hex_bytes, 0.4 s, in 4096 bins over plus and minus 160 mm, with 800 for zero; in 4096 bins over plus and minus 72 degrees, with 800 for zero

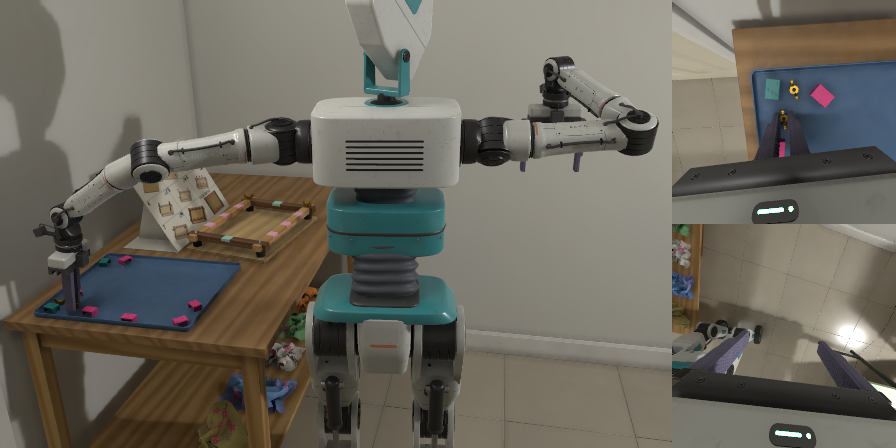R 558 546 1722, 0 100 0, 99 0 -10, 128. L -720 843 1562, -12 99 2, 14 -1 99, 14. Base. Camera 1623, -1 38 93, 100 3 0

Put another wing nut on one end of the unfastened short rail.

8008008008008008000007ED82E6A87FD800816FFF800800800
